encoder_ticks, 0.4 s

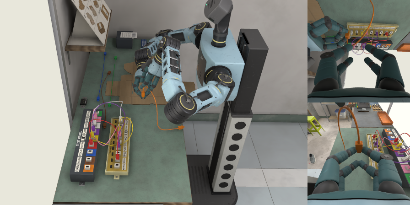R joints 56 38 -66 117 93 -45 62, 391 83 195, -1 89 -46, 100 1 -1, 9, tips 18 -11 130, 19 13 131, -19 5 128, -19 -5 128. L joints 102 50 -70 135 91 -103 -5, 382 140 300, 43 0 -90, -2 100 0, 27, tips 18 22 131, 19 -22 131, -19 -22 131, -19 22 131. Torso joints 689. Base. Camera 405 1313 1173, -4 -77 -64, -100 2 4
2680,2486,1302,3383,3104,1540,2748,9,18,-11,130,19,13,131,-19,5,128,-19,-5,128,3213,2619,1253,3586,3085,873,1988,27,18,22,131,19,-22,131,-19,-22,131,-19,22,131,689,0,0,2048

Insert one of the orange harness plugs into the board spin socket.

2670,2428,1282,3324,3080,1570,2730,0,19,5,123,19,-14,116,-19,-12,118,-19,12,118,3251,2581,1222,3570,3105,889,2007,28,18,23,132,19,-22,131,-19,-23,131,-19,22,131,689,0,0,2048
